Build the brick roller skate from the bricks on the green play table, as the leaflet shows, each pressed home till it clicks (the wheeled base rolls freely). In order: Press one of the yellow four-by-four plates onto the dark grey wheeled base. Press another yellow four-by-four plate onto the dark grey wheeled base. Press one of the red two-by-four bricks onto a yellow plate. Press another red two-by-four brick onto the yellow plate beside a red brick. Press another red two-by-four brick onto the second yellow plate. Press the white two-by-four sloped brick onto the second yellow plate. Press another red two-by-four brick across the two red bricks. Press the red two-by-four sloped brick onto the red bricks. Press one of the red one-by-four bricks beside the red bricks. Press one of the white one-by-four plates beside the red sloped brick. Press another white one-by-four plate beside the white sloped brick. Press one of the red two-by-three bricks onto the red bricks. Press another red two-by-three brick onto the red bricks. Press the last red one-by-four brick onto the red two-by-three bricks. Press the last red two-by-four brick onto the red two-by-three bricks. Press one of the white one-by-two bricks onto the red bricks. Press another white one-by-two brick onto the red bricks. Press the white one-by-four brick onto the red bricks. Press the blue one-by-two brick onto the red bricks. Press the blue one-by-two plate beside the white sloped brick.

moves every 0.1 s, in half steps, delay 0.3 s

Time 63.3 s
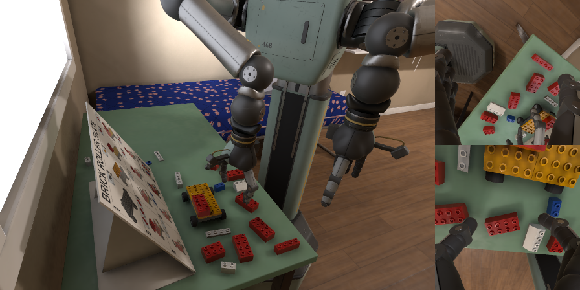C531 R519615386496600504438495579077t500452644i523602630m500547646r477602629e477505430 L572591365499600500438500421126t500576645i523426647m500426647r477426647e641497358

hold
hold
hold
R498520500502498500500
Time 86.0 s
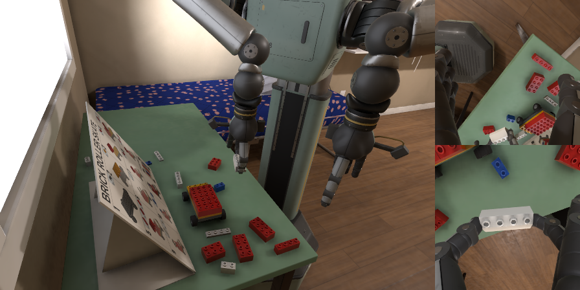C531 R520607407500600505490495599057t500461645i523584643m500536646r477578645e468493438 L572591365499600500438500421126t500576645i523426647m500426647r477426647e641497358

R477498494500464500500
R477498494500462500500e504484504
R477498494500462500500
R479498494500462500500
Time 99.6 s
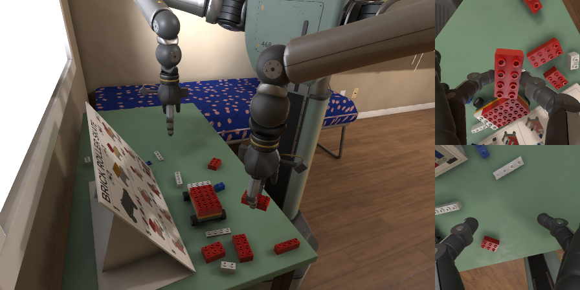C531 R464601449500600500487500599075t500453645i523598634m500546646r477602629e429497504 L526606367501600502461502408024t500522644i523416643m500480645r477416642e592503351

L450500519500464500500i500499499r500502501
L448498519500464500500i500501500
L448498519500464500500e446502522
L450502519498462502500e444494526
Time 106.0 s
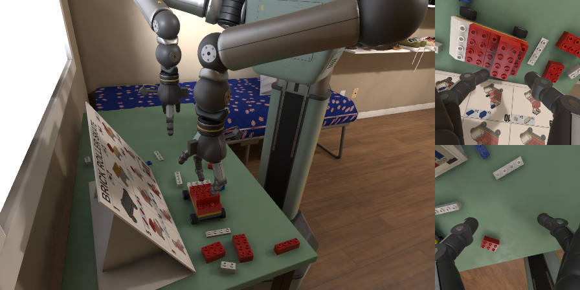C531 R464601449500600500487500599075t500453645i523598634m500546646r477602629e429497505 L498603376499600500558501418043t500531645i523399631m500470646r477398629e565504361

L502484500500466500500e498494502
L502486500500464498500e493488507
L502488502500464498500e491484509
L502490502500464498500e493490507
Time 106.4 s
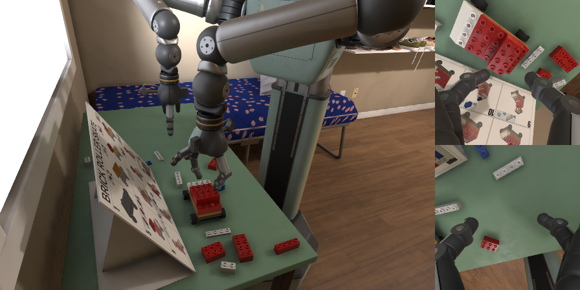C531 R464601449500600500487500599075t500453645i523598634m500546646r477602629e429497505 L497600376500600498577499437043t500531645i523399631m500470646r477398629e564500362

L504496502500464498500
L502502502500464498500
L502510502500466498500e488506505
L502512502500466498500e489498507
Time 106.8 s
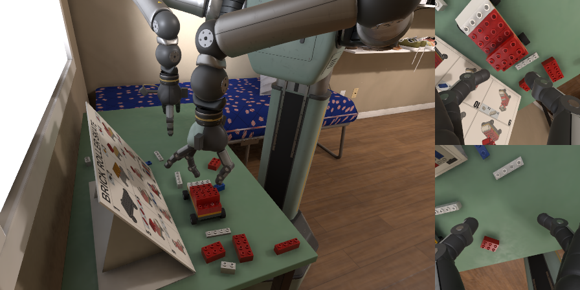C531 R464601449500600500487500599075t500453645i523598634m500546646r477602629e429497505 L497598376501600499592498460043t500531645i523399631m500470646r477398629e563498363

L502512500498464498500e490504505
L504512500500464498500e494516501
L502512500500464498500e494518501
L502512500500466500500
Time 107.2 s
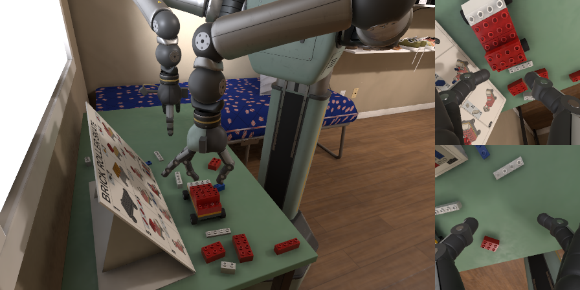C531 R464601449500600500487500599075t500453645i523598634m500546646r477602629e429497504 L497600376503600499599497486043t500531645i523399631m500470646r477398629e562498364

L502512502500466500500
L504514500500468498500
L504516500500472498500
L502510502
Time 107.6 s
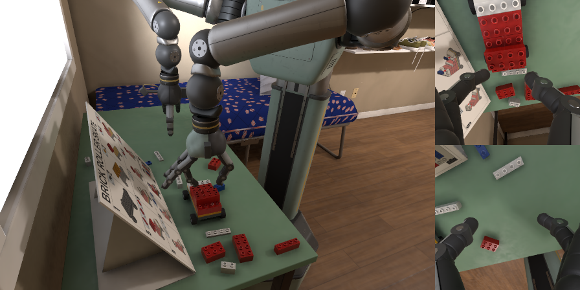C531 R464601449500600500487500599075t500453645i523598634m500546646r477602629e429497505 L497603376505600500599495513043t500531645i523399631m500470646r477398629e561502364

L502502500500496500500
hold
hold
Lt500498500i500498498m500502500
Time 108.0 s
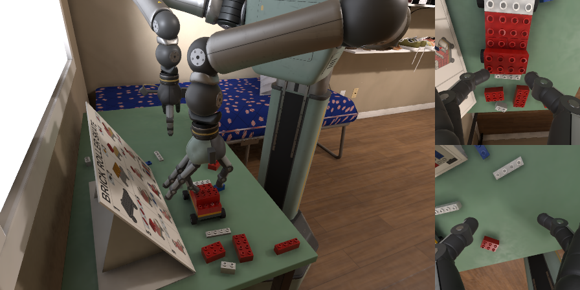C531 R464601449500600500487500599075t500453645i523598634m500546646r477602629e429497505 L498606376506600501595494532043t500531645i523399631m500470646r477398629e560505363

Lt500495500m500505500
hold
Lt500495500m500505500
Lt500496500m500505500
Lt500496500m500505500
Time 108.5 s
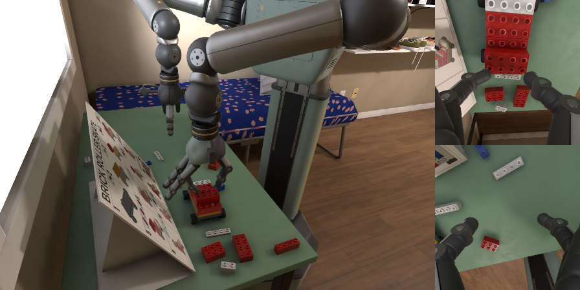C531 R464601449500600500487500599075t500453645i523598634m500546646r477602629e429497505 L497606376506600501595494532038t500529645i523400631m500473646r477398629e560505363

Lt500496500m500505500
Lt500496500m500505500
Lt500496500m500505500
Lt500496500m500505500
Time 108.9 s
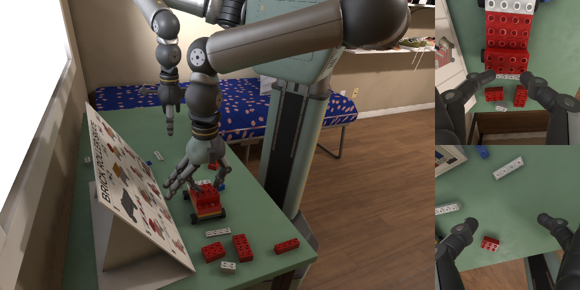C531 R464601449500600500487500599075t500453645i523598634m500546646r477602629e429497505 L497606376506600501595494532028t500524645i523400631m500478646r477398629e560505363

Lt500496500m500505500
Lt500496500m500505500
Lt500496500m500505500
Lt500496500m500505500
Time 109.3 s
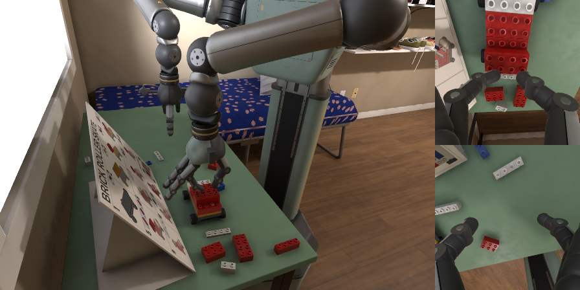C531 R464601449500600500487500599075t500453645i523598634m500546646r477602629e429497505 L497606376506600501595494532018t500520645i523400631m500484646r477398629e560505363

Lt500496500m500505500
Lt500496500m500505500
Lt500496500m500505500
Lt500496500m500504500
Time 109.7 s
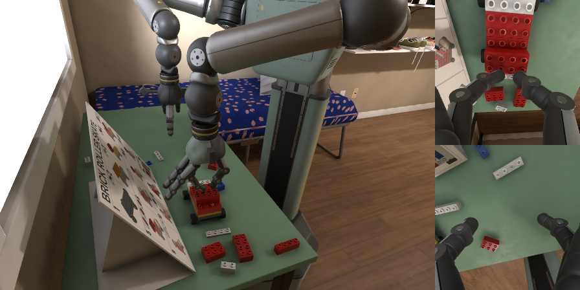C531 R464601449500600500487500599075t500453645i523598634m500546646r477602629e429497505 L497606376506600501595494532008t500516645i523400631m500490647r477398629e560505363

L504500504t500496500
L511502509t500496500
L517504512502500502500t500496500
L517508512t500499500m500502499
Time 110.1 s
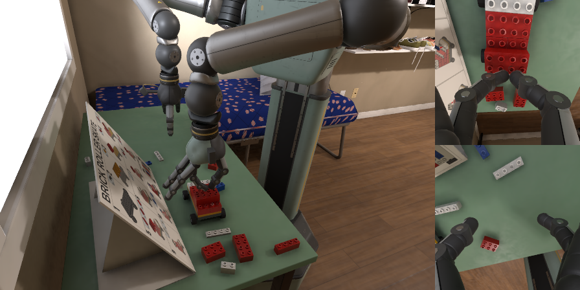C531 R464601449500600500487500599075t500453645i523598634m500546646r477602629e429497505 L497606376506600501595494532000t500511645i523400631m500495647r477398629e560505363

L513512509t500497498i500499499m500507497r500501501
L507514505500502500500i500501501r500502502
L504512502i500502502r500503503
L502510500t500497499i500502502r500504503
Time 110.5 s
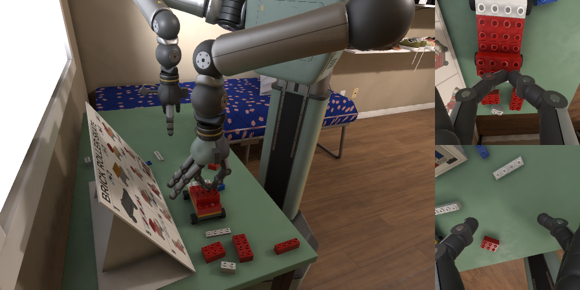C531 R464601449500600500487500599075t500453645i523598634m500546646r477602629e429497505 L500607378505600502595494532000t500510645i523400631m500494647r477398629e562506362

L502514500i500503503r500506504
L502518500t500490496m500516492r500505504
L502520500t500483492i500503502m500525485r500504503
L500524500t500481491i500505503m500527483r500505503
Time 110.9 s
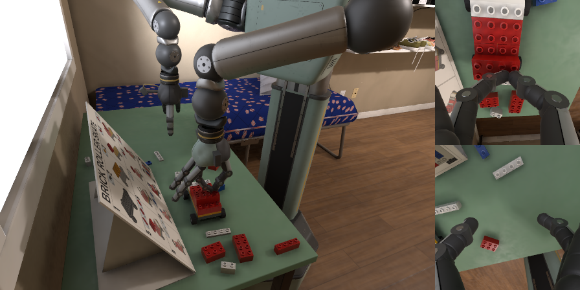C531 R464601449500600500487500599075t500453645i523598634m500546646r477602629e429497505 L501609379505600502595494531000t500510644i523402633m500496647r477402632e562508362

L500528498i500507505r500507504
L500534498t500483492i500507504r500506504
L498538498i500507504r500504503
Li500506503r500504503
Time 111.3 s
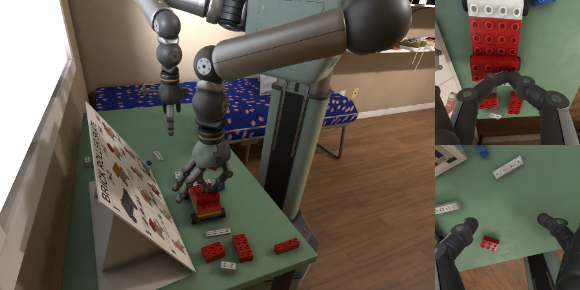C531 R465601449500600500487500599075t500453645i523598634m500546646r477602629e429497504 L501610379506600502595494531000t500508643i523408637m500497646r477408637e562508362

Li500506503r500505503
Li500506503r500506503
R500500498 L500502498500500500500i500506503r500506503
Lr500505503
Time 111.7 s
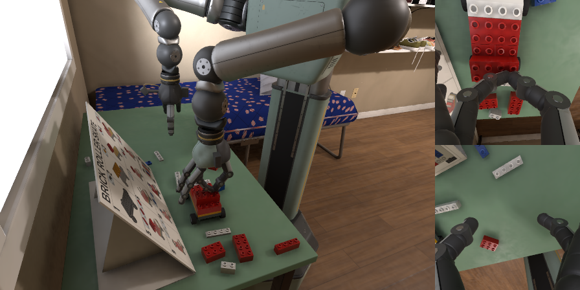C531 R465601449500600500487500599075t500453645i523598634m500546646r477602629e429497504 L501610379506600502595493531000t500509642i523416642m500498646r477414640e561509362

Lr500504502
hold
Lr500502501
L502502500
